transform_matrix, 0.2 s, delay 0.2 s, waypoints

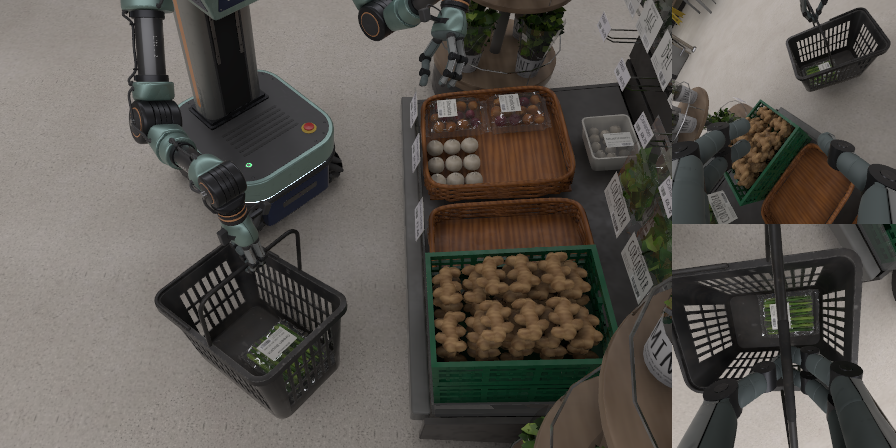R 563 -399 477, 17 2 -98, 98 7 18, 0, tips 0 -4 144, 12 5 145, -12 4 145. L 607 100 730, 35 -63 -69, -83 14 -55, 66, tips 0 42 145, 12 -40 146, -12 -41 146. Camera 1207 -743 1556, -44 41 -80, 67 74 0
right matrix: -0.067 0.982 0.175 0.563 0.998 0.065 0.016 -0.399 0.004 0.175 -0.984 0.477; gripper: 0.000; thumb: 0.000 -0.004 0.144; index: 0.012 0.005 0.145; middle: -0.012 0.004 0.145
left matrix: -0.439 -0.827 0.352 0.607 -0.763 0.136 -0.632 0.100 0.475 -0.546 -0.691 0.730; gripper: 0.066; thumb: 0.000 0.042 0.145; index: 0.012 -0.040 0.146; middle: -0.012 -0.041 0.146

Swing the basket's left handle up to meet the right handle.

right matrix: -0.278 0.946 0.167 0.516 0.961 0.273 0.054 -0.425 0.005 0.176 -0.984 0.477; thumb: 0.000 0.015 0.133; index: 0.012 -0.010 0.138; middle: -0.012 -0.010 0.138
left matrix: -0.444 -0.825 0.349 0.607 -0.758 0.137 -0.638 0.100 0.478 -0.548 -0.687 0.730; index: 0.012 -0.041 0.146
